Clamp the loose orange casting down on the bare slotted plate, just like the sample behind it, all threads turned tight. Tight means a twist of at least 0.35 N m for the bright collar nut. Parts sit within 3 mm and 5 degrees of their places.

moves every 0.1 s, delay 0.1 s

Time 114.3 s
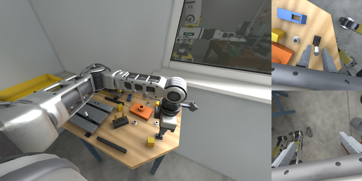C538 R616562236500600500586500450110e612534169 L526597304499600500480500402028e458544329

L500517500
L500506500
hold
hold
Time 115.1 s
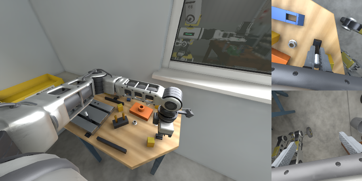C538 R616562236500600500587500450110e612534169 L526601304500600500480500402011e458546328

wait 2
L495487502500501500500
L488474506e488483504
L478467511500503500500
L468467515500504500500
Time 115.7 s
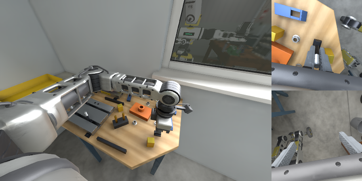C538 R616563236500600500586500450110e611534169 L521593307500600500478500403011e452541330

L461471518500504500500
L459474519500504500500
L458477519500505500500
L457479520500505501500
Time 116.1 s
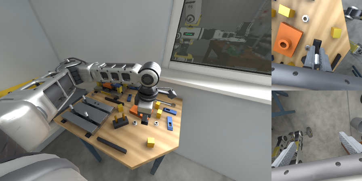C538 R616563236500600500587500450110e612534169 L503581315501600500471500404011e433535329

L456482520500504501500
L456484521500504500500
L454489521500505500500
L454496521500505501500
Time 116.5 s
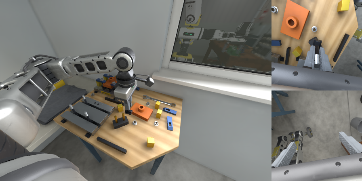C538 R616563236500600500586500450110e612534169 L484575324500600500465500406011e413532322

L456508520500505501500
L460520519500505500500
L468533515500503500500
L478541510500502501500e483505485
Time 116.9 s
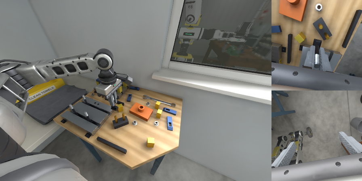C538 R616563236500600500587500450110e612534169 L467583332500600500459500409011e398534311

L489539505e491505492
L496530502e497506497
L499516501e498502499
hold
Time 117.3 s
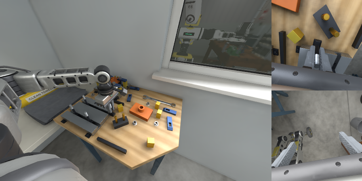C538 R616563236500600500587500450110e612534169 L464596333499600500458499409011e396536309

L500499500
hold
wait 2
L500503500
L500507500
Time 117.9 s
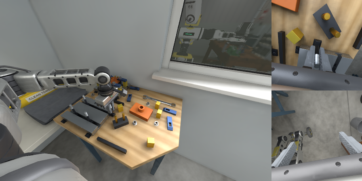C538 R616563236500600500586500450110e612534169 L464596333499600500458500409011e396536309

L499508501
L498505501
L495503502
L492501504
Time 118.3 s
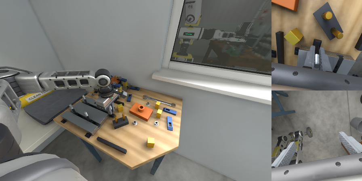C538 R616563236500600500587500450110e612534169 L463599333499600500458500409011e396536309

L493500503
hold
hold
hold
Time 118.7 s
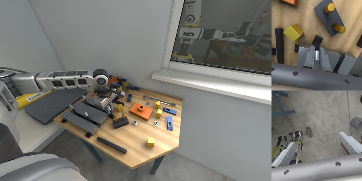C538 R616563236500600500587500450110e611534169 L461599335499600500458500409011e395536308

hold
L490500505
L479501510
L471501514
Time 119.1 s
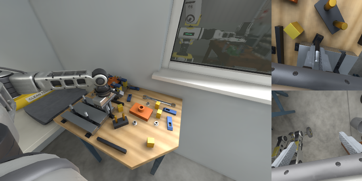C538 R616563236500600500587500450110e611534169 L457599336500600500458500409011e392535306

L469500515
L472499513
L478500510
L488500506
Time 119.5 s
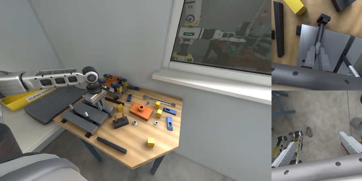C538 R616563236500600500587500450110e612534169 L445599342500600500458500409010e388534300

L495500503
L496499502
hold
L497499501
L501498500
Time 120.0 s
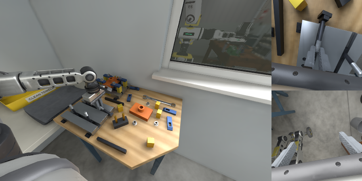C538 R616563236500600500586500450110e611534169 L445600342501600499458500409010e387533300

L504497498
L506491498
L506485498
L504478499
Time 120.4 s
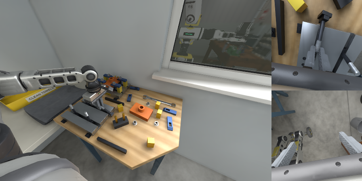C538 R616563236500600500587500450110e611534169 L447596341499600500458500409010e388533300

L501473499
L500474499
L501478500
L501487500
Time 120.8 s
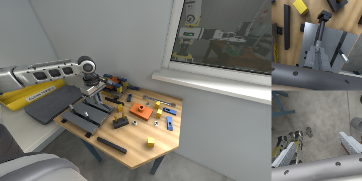C538 R616563236500600500587500450110e612534169 L447586341499600500458500409010e388532300

hold
hold
hold
L497497506503503505500
L493494512506507511500
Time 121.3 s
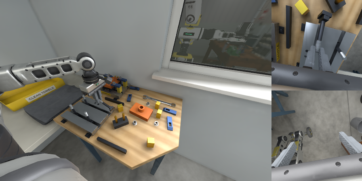C538 R616563236500600500587500450110e612534169 L447585341498600500458500409010e389532301

L492492515507509514500
L491492515508509514500
L491492516509508514500
L491492516509508514500
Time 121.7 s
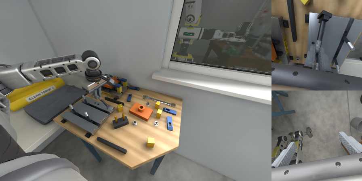C538 R616563236500600500587500450110e612534169 L443581348479597513446500416010e392533306

L492492516509509513500
L492491516510509513500
L493491516511509513500
L493492516511509513500
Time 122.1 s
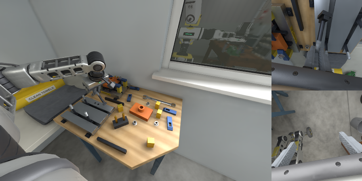C538 R616563236500600500587500450110e612534169 L440578355463588531436500423010e395533308

L493493516511509512500
L493494516511508511500e501498501
L493495516512508511500
L494496516513509511500
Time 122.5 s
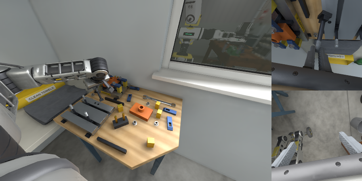C538 R616563236500600500587500450110e612534169 L437575362453573550427500432010e395533308

L494498516513509511500
L495501516513509510500
L495507516513509509500
L495513515513508509500
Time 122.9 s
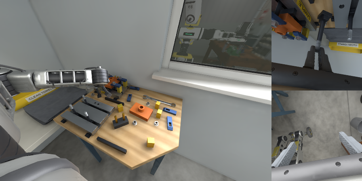C538 R616563236500600500586500450110e612534169 L434575369451554569418500443010e394535307

L496520511510506507500
L499524506506504504500
L500521502
L500516501
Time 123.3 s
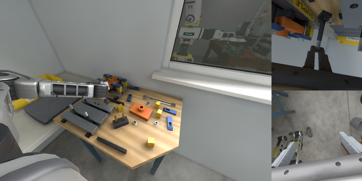C538 R616563236500600500587500450110e612534169 L433584373453540579414499449010e395538307

L500512500
L500508500
L500505500
L500504500
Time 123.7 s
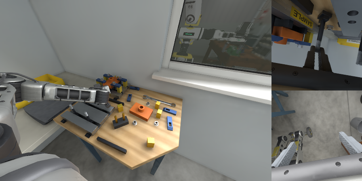C538 R616563236500600500587500450110e612534169 L433589373453540579414499449010e395540308

hold
hold
L500501500500500500518
hold
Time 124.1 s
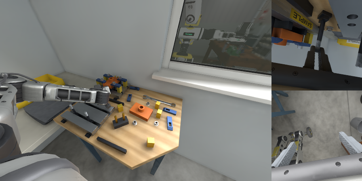C538 R616563236500600500587500450110e612534169 L433589373453540579414500449015e396540308

L500500500
hold
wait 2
L500499500494502497500
L500499501489503494500
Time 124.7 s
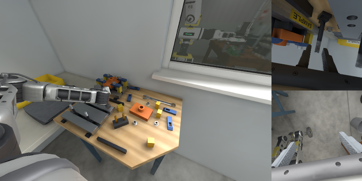C538 R616563236500600500586500450110e611534169 L433589373455543578413499450028e395539307

L500499501486503492500
L501499500484504491500
L501498500484504491500
L501498500484504492500
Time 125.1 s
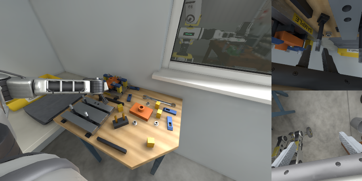C538 R616563236500600500587500450110e612534169 L433589374465565568411500455028e391535303

L500498500484504492500
L500498499484503492500
L500498499484503493500
L501497499484504493500
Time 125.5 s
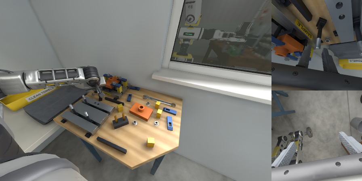C538 R616563236500600500587500450110e612534169 L433588373477583552408499460028e389533302

L501497499484504493500
L501497498483504493500
L501497498483504493500
L501496498483503494500
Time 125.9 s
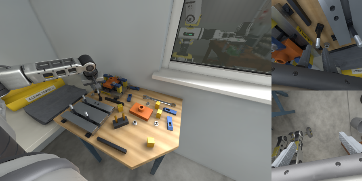C538 R616563236500600500587500450110e612534169 L434586373489595530406500466028e390532304

L500496498484503494500
L500496498484504494500
L500496498484504495500e511497513
L501496499486503496500e512496513
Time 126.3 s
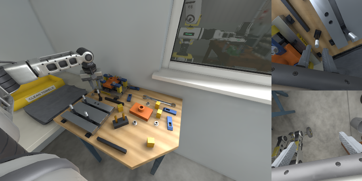C538 R616563236500600500587500450110e612534169 L434585372498600507404500471028e395532308

hold
L500500499498500500500
L499500499
L500500500500500500500
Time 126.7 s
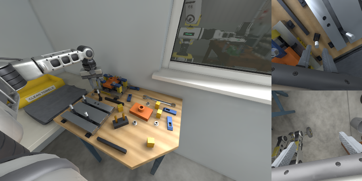C538 R616563236500600500587500450110e612534169 L434584372500600500404500472028e397531310

L500502500
L500511500
L500522500
L500534500
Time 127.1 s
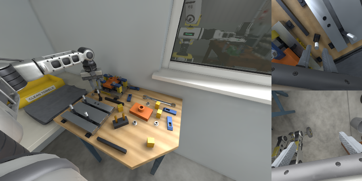C538 R616563236500600500587500450110e612534169 L434589372500600500404500472028e397532310

L500540500
L500531499
L500517500
L500506500
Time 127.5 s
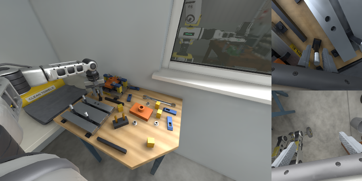C538 R616563236500600500586500450110e612534169 L434602372500600500404500472028e397535310

hold
hold
L500499500500500500472
hold
hold
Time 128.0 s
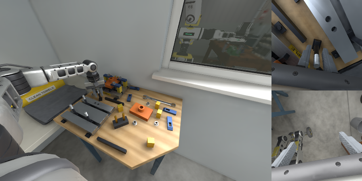C538 R616563236500600500587500450110e612534169 L434602371500600500404500472011e397535310

L500500500
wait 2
L502487498500499500500
L505473494500496500500
L511466486500491500500
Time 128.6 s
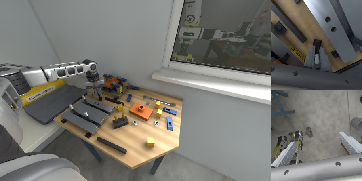C538 R616563236500600500587500450110e612534169 L435598371500600500404500471011e396534310

L517468478500486500500
L520476474500484500500
L521484473499483500500
L522490473499482500500
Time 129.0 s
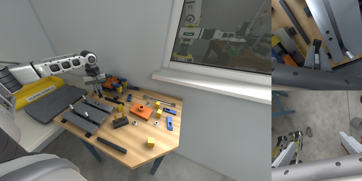C538 R616563236500600500586500450110e612534169 L442587361500600500412500452011e394532307

L522494473499482500500
L521498473500483499500
L521501472500483499500e499497500
L522504472500482500500
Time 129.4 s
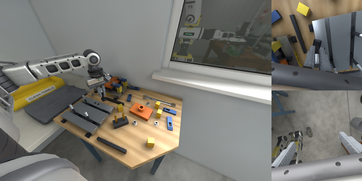C538 R616563236500600500587500450110e612534169 L451585350500600500428500431011e393531306

L522506473500482500500
L521512473499483500500
L520517474499484500500
L516521481500487500500
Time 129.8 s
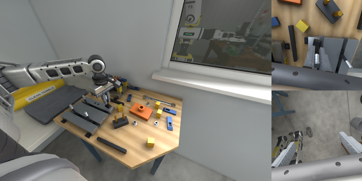C538 R616563236500600500587500450110e612534169 L460589338500600500448500415011e395533308

L509522488500492500500
L504514494
L501504499500499499500
hold
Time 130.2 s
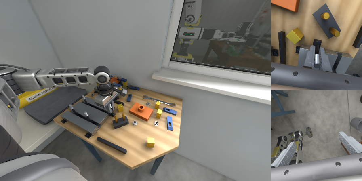C538 R616563236500600500587500450110e612534169 L464596333500600500457500410011e396535309

hold
L500504500
L500507500500499501500
L499508500
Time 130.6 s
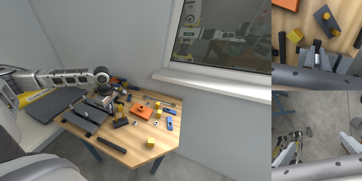C538 R616563236500600500587500450110e612534169 L464597333500600500457500410011e396535309

L498506501
L494503503
L491501504
hold
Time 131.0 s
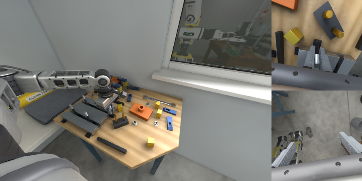C538 R616563236500600500586500450110e611534169 L462599334500600500458500409011e395535308

L498499501
hold
hold
L489500505
L479500510
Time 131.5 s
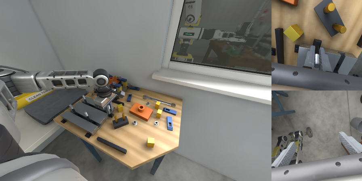C538 R616563236500600500586500450110e611534169 L461599335500600500458500409011e394535307

L472500513
L470499514
L472499513
L478500510
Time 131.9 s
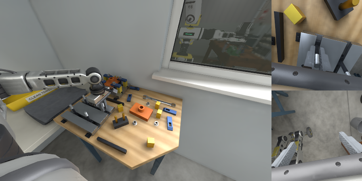C538 R616563236500600500587500450110e612534169 L449599340500600500458500409011e389533301

L487500506
hold
hold
hold
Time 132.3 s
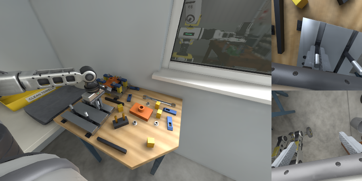C538 R616563236500600500586500450110e612534169 L444599343500600500458500409011e387533300

hold
L500500500500500500513
hold
hold
hold
